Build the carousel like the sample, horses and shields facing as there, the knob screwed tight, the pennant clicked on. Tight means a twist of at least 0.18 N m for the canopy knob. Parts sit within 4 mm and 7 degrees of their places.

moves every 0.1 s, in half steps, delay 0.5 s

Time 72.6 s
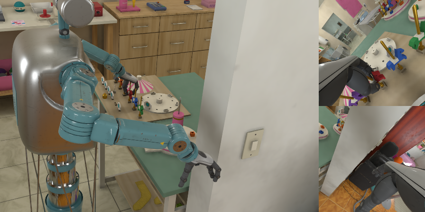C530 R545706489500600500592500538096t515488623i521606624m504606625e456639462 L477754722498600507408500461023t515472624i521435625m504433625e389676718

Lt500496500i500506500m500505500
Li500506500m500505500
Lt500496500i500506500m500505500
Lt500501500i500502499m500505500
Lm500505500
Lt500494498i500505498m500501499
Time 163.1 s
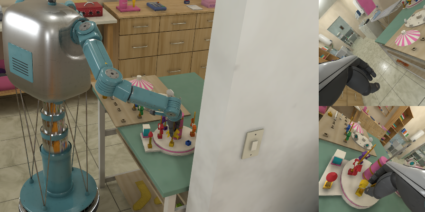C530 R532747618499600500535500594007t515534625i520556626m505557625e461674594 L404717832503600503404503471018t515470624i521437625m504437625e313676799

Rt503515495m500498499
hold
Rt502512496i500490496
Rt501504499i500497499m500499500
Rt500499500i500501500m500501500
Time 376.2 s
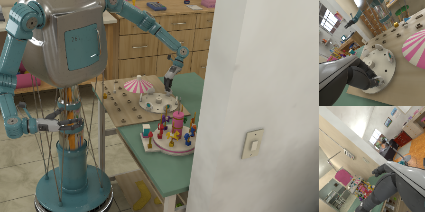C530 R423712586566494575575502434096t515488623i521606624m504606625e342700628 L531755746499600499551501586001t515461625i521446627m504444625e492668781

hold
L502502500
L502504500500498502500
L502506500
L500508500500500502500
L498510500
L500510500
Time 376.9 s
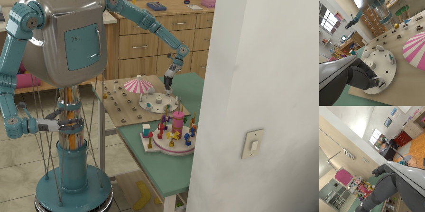C530 R423711586566494575575502434096t515488623i521606624m504606625e342700628 L531753746499600499551501586001t515461625i521446627m504444625e491667782

L500510500
L500510502
L500512502
L500512500
L500508500
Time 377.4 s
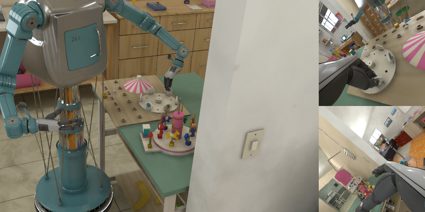C530 R423711586566494575575502434096t515488623i521606624m504606625e342700628 L531756746498600499551502586001t515461625i521446627m504444625e492669780

L500500500
hold
hold
hold
hold
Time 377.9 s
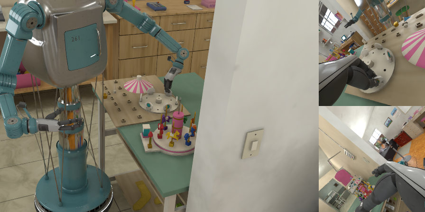C530 R423711586566494575575502434096t515488623i521606624m504606625e342700628 L531758746498600499551502586001t515461625i521446627m504444625e492670778

hold
Lt502483494i499511496
Lt501492498i500505499m500503499
Lt500501500i500499500m500499500
hold
Lt500502500i500499500m500498500
Lt500501499i500495500m500498500
Lt500502499i500491501m500496500
Lt501508499i500486498m500491500
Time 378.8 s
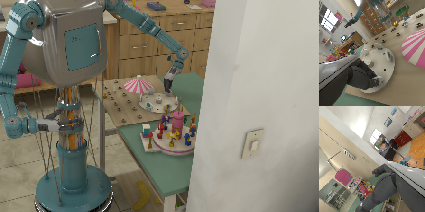C530 R423711586566494575575502434096t515488623i521606624m504606625e342700628 L531758746498600500551502586002t515461625i521445627m504444626e492670778

Li500486497m500494500
Lt501504500i500494498m500497500
Li500499500m500501500
L500490500i500503501
L500476500
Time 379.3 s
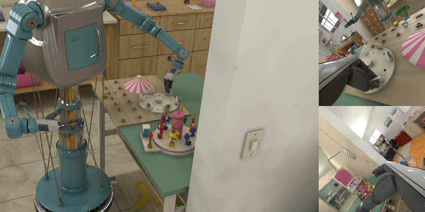C530 R423712586566494575575502434096t515488623i521606624m504606625e342700628 L531758746498600500551501586008t514465625i521443627m504440625e492670778

L509458494501488496500
L523440483504468489500
L536434467509446484500
L545438455514428478500
L544448451514424480500
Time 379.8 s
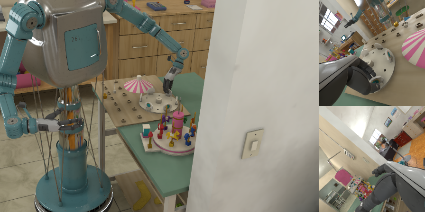C530 R423712586566494575575502434096t515488623i521606624m504606625e342700628 L531757746498600500551502586020t515470625i521435626m504436625e492670779

L535456457511434485500
L531464462510442490500
L519470465508442492500
L502476465503440495500
L486480466500438498500e493510504
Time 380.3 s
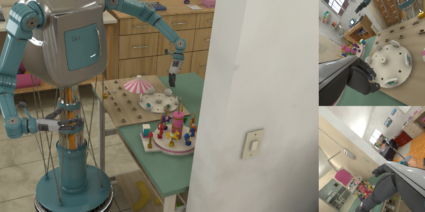C530 R423711586566494575575502434096t515488623i521606624m504606625e342700628 L538743741508599508518491598019t515470625i521436626m504437625e491655790

L467490473494438501500e484518510
L436506481486440501500e478504519
L411518485477444499500e473496525
L405536487473454498500e461518525
L416556490473462498500e439560522
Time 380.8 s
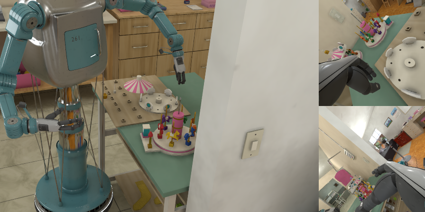C530 R423712586566494575575502434096t515488623i521606624m504606625e342700628 L543734730508597522459483590019t515470625i521436626m504437625e492648792

L439574495481472498500e429586512
L465582498489484498500
L483570498496494499500
L494550499
L500526500
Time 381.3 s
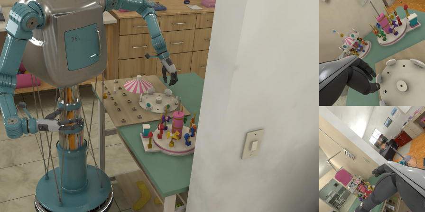C530 R422712586566494575575502434096t515488623i521606624m504606625e342700628 L524738725500600507422495563019t515470625i521436626m504437625e483654797

hold
hold
hold
hold
Lt500504500i500496500m500496500
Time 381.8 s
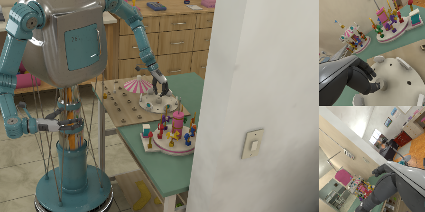C530 R423712586566494575575502434096t515488623i521606624m504606625e342700628 L517755724500600500416500555019t515470625i521436626m504437625e473669795

Lt500510500i500490500m500490500
Lt500515500i500485500m500485500
hold
hold
hold
hold
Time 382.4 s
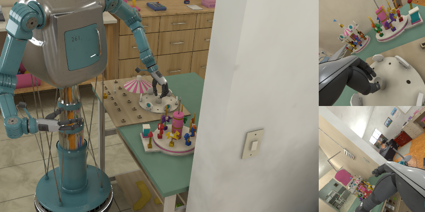C530 R423711586566494575575502434096t515488623i521606624m504606625e342700628 L517755724500600500416500555026t515474625i521433626m504433625e473669795

hold
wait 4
L500504500
L500512500500498500500
L500522500
L500532500
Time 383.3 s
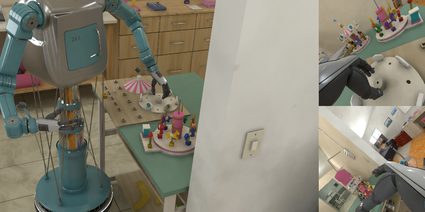C530 R423711586566494575575502434096t515488623i521606624m504606625e342700628 L517755724500600500416500555050t515486625i521421626m504421625e473669795

L500534500
L500528500
L500518500
L500508500
hold
hold
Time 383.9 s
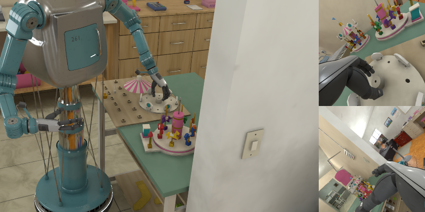C530 R423711586566494575575502434096t515488623i521606624m504606625e342700628 L517760724500600500416500554050t515486625i521421626m504421625e470674793

Lt500494500i500505500m500505500
hold
Lt500494500i500506500m500505500
Lt500495500i500507500m500505500
Lt500495500i500507500m500505500
Lt500495500i500507500m500505500
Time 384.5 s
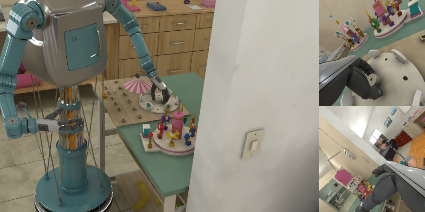C530 R423711586566494575575502434096t515488623i521606624m504606625e342700628 L518763724500600500416500554050t515486625i521421626m504421625e470675792

Lt500495500i500507500m500505500
Lt500499500i500502500m500505500
Li500501499m500505500
Lt500487497i500510497m500503499
Lt502474492i499518494m500506497
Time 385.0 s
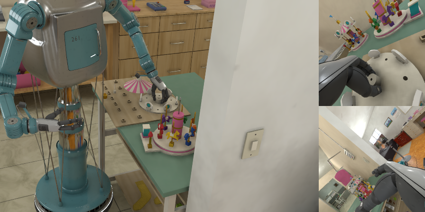C530 R423711586566494575575502434096t515488623i521606624m504606625e342700628 L517763724500600500416500554032t515477625i521431626m504429625e470675792

Lt502473491i499519494m500507496
L500496500m501508497
L500486500t502474492i499519494m501508497
L500476500t502474491i499520494
L500470500t503472490i499521493m500509496
L502472498t503469488i499523492m500510496
Lt504466487i499524491m500511496
Lm501511496
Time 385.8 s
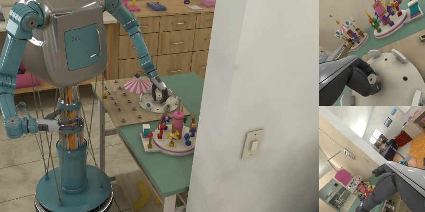C530 R423711586566494575575502434096t515488623i521606624m504606625e342700628 L517763724500600500416500554026t515474624i521434626m504433625e470675792

hold
hold
L500484500
L500464500500502500500
L501434496500504500500
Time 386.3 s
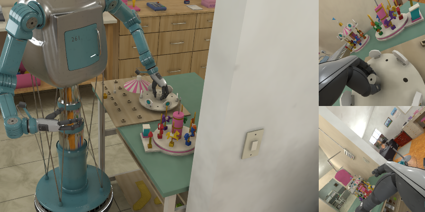C530 R423711586566494575575502434096t515488623i521606624m504606625e342700628 L517758724500600500416500554025t515474624i521434626m503433625e471672794

L503410487498506500500
L508394472498506500500e552422511
L511390457498506500500e557428497
L515392439500506500500
L518398424500506500500
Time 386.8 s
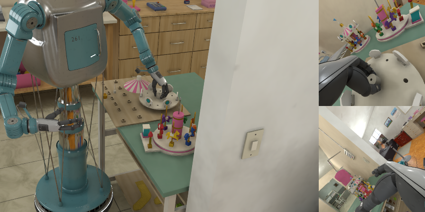C530 R423711586566494575575502434096t515488623i521606624m504606625e342700628 L518753724500600500416500555025t515474625i521434626m504433625e474667796

L524410406498506500500
L525420394498508500500
L527428383498508500500
L530430378498508500500
L530432377498506500500
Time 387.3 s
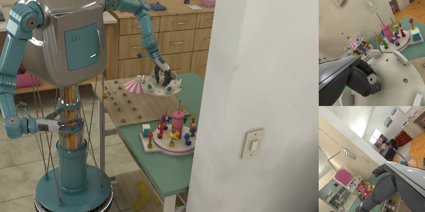C530 R423712586566494575575502434096t515488623i521606624m504606625e342700628 L520729715500600499419501559025t515474625i521434626m504433625e484654797

L530432378498506498500
L530432378498506498500
L531432380498506498500
L529434381498506498500
L529440383498506498500
